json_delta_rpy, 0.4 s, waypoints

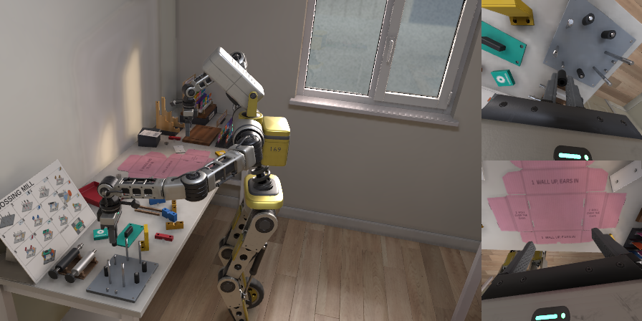R 330 -370 231, 0 0 -100, 0 -100 0, 110. L 529 432 131, 0 0 -100, 0 100 0, 17. Base. Camera 160 1677 1072, -5 -90 -44, -100 2 6

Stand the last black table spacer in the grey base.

{"right": {"position": {"x": -0.1, "y": 0.0, "z": -0.1}}, "left": {"position": {"x": 0.7, "y": 2.9, "z": -32.5}, "rotation": {"roll": 0.2, "pitch": -0.1, "yaw": 0.0}, "grip": 0.07}}
